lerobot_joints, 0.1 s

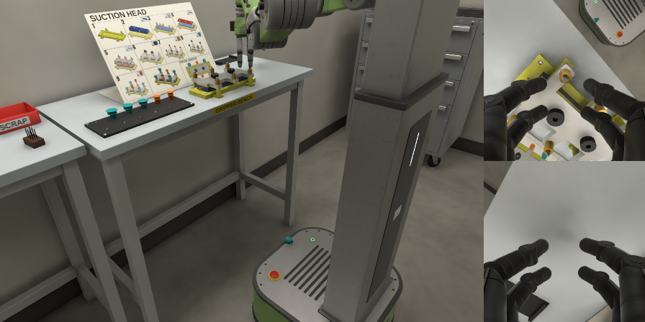R joints 9 10 55 45 126 140 -13, 573 -279 954, 0 0 -100, -64 77 0, 33, tips 19 -24 147, 18 25 147, -18 24 147, -18 -24 147. L joints -35 3 49 63 114 154 104, 457 -66 950, 1 0 -100, -70 71 0, 39, tips 18 28 147, 18 -27 146, -18 -27 147, -18 28 147. Torso joints 759. Base. Camera -378 822 1258, 60 -62 -51, -73 -69 -2
{"right_j1.pos": 9.4, "right_j2.pos": 10.0, "right_j3.pos": 54.8, "right_j4.pos": 44.5, "right_j5.pos": 125.9, "right_j6.pos": 140.2, "right_j7.pos": -13.4, "right_grip.pos": 26, "right_thumb_x.pos": 18.5, "right_thumb_y.pos": -24.5, "right_thumb_z.pos": 146.9, "right_index_x.pos": 18.4, "right_index_y.pos": 24.8, "right_index_z.pos": 146.8, "right_middle_x.pos": -18.4, "right_middle_y.pos": 24.0, "right_middle_z.pos": 146.8, "right_ring_x.pos": -18.4, "right_ring_y.pos": -24.0, "right_ring_z.pos": 146.6, "left_j1.pos": -35.1, "left_j2.pos": 3.4, "left_j3.pos": 49.0, "left_j4.pos": 63.2, "left_j5.pos": 114.3, "left_j6.pos": 154.4, "left_j7.pos": 104.3, "left_grip.pos": 31, "left_thumb_x.pos": 18.3, "left_thumb_y.pos": 28.0, "left_thumb_z.pos": 146.7, "left_index_x.pos": 18.4, "left_index_y.pos": -27.4, "left_index_z.pos": 146.4, "left_middle_x.pos": -18.4, "left_middle_y.pos": -27.3, "left_middle_z.pos": 146.7, "left_ring_x.pos": -18.4, "left_ring_y.pos": 27.5, "left_ring_z.pos": 146.6, "t1.pos": 759.0, "forward.pos": 0.0, "left.pos": 0.0, "turn_left.pos": 0.0}

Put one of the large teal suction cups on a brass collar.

{"right_j1.pos": 9.3, "right_j2.pos": 9.9, "right_j3.pos": 54.9, "right_j4.pos": 44.5, "right_j5.pos": 125.9, "right_j6.pos": 140.2, "right_j7.pos": -13.5, "right_grip.pos": 26, "right_thumb_x.pos": 18.6, "right_thumb_y.pos": -24.5, "right_thumb_z.pos": 147.0, "right_index_x.pos": 18.4, "right_index_y.pos": 24.7, "right_index_z.pos": 146.9, "right_middle_x.pos": -18.4, "right_middle_y.pos": 23.9, "right_middle_z.pos": 146.8, "right_ring_x.pos": -18.4, "right_ring_y.pos": -24.3, "right_ring_z.pos": 146.7, "left_j1.pos": -35.0, "left_j2.pos": 1.6, "left_j3.pos": 53.4, "left_j4.pos": 61.6, "left_j5.pos": 111.6, "left_j6.pos": 157.4, "left_j7.pos": 101.6, "left_grip.pos": 32, "left_thumb_x.pos": 18.3, "left_thumb_y.pos": 28.1, "left_thumb_z.pos": 146.6, "left_index_x.pos": 18.4, "left_index_y.pos": -27.2, "left_index_z.pos": 146.5, "left_middle_x.pos": -18.4, "left_middle_y.pos": -27.9, "left_middle_z.pos": 146.7, "left_ring_x.pos": -18.4, "left_ring_y.pos": 27.4, "left_ring_z.pos": 146.8, "t1.pos": 759.0, "forward.pos": -0.1, "left.pos": 0.0, "turn_left.pos": 0.0}
